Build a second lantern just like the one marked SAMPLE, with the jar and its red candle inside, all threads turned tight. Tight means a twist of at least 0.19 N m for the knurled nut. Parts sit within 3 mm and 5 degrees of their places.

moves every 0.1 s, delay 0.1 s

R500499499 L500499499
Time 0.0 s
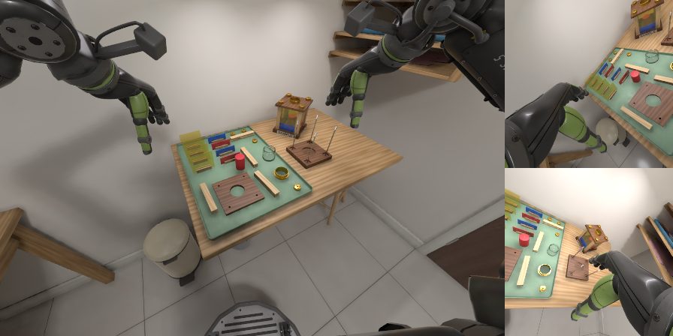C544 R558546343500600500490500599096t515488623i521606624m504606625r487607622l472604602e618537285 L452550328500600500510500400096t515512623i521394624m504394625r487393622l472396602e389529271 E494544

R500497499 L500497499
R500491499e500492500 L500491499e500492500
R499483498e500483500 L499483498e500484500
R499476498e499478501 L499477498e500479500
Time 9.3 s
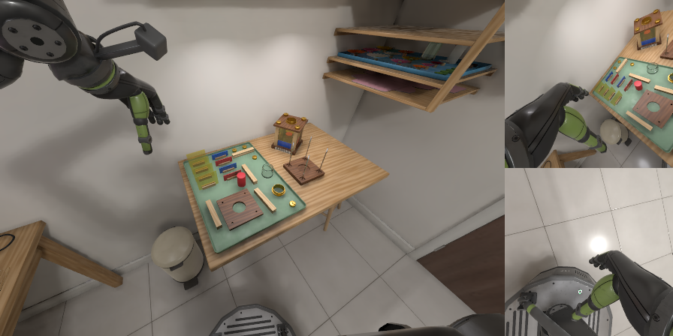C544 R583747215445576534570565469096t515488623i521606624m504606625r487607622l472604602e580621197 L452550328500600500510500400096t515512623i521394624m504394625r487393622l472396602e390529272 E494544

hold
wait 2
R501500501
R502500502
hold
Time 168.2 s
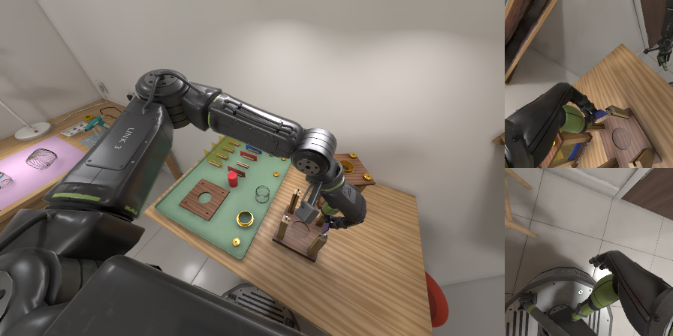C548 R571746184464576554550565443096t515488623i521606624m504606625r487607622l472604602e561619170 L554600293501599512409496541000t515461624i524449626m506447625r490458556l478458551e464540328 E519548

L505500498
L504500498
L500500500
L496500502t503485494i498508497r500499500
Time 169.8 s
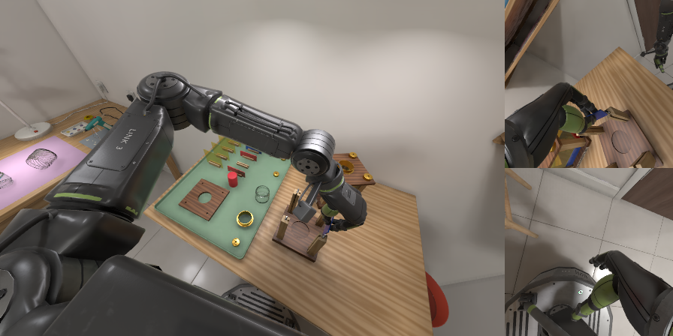C548 R571745184464576554550565443096t515488623i521606624m504606625r487607622l472604602e561619169 L554601291502600509411497545000t515461624i525449626m506447625r490457556l478458551e464541328 E519548

L498499502499492500500
L497499502500493500500
L498499501500498500500
L500500499499505500500
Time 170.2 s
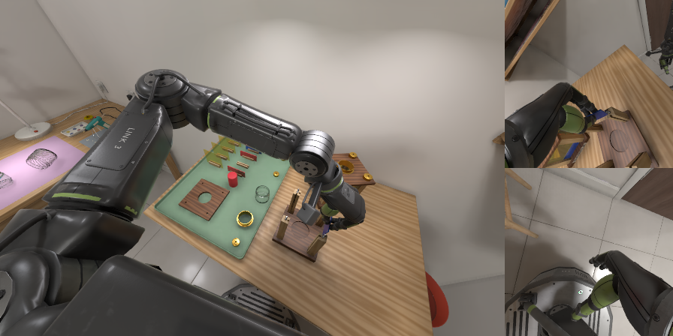C548 R571745184464576554550565443096t515488623i521606624m504606625r487607622l472604602e561619169 L554601292500600509407497537000t515461624i525449626m506447625r490457556l478458551e463540328 E519548

L501500499499509500500
L501500500499507500500
L500499500499502500500
L498499501500495501500
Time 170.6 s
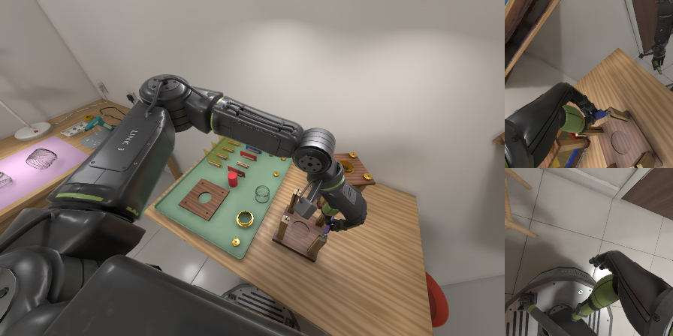C548 R571745184464576554550565443096t515488623i521606624m504606625r487607622l472604602e561619169 L554601292501600507411497546000t515461624i525449626m506447625r490457556l478458551e464542328 E519548

L497500502500490501500e498489499
L498500502499492500500
L499499501499498500500
L500499500499505500500
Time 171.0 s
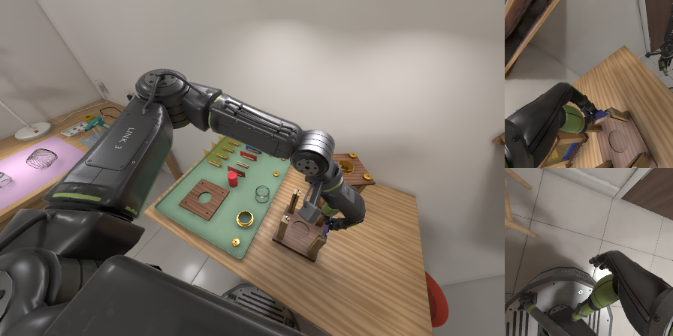C548 R571746184464576554550565443096t515488623i521606624m504606625r487607622l472604602e561619170 L554601292499600507407497537000t515461624i525449626m506447625r490457556l478458551e464540328 E519548

L501500499499510500500
L500500499500508500500
L499500500500502500500
L498499501499495501500
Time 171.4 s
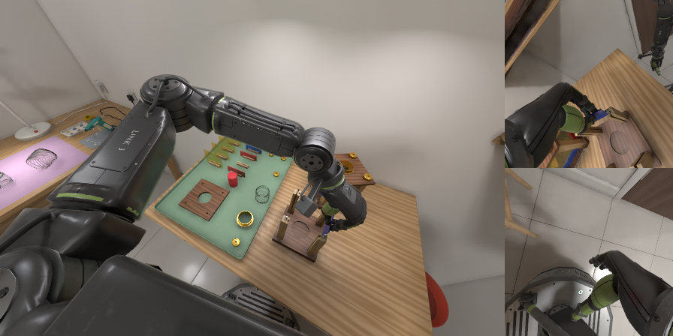C548 R571746184464576554550565443096t515488623i521606624m504606625r487607622l472604602e561619169 L554601292500600506411497546000t515461624i525449626m506447625r490457556l478458551e464542328 E519548

L497499502499490501500
L498499502499492500500
hold
L499500501498502499500t504486495i497509496m499507497
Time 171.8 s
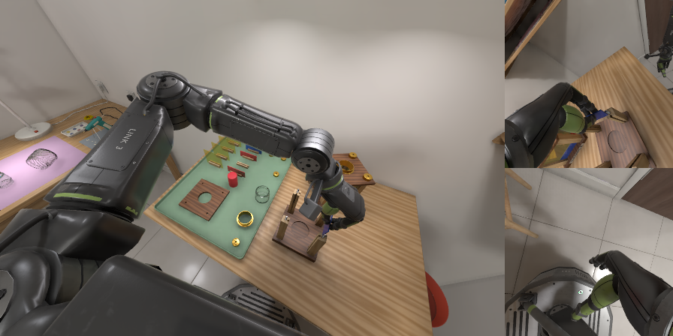C548 R571746184464576554550565443096t515488623i521606624m504606625r487607622l472604602e561619170 L554601292499600505407497536000t515461624i525449626m506447625r490457556l478458551e464541328 E519548

L499501502497505498500
L498501503496504497500
L498500502497502496500
L498499501498500497500
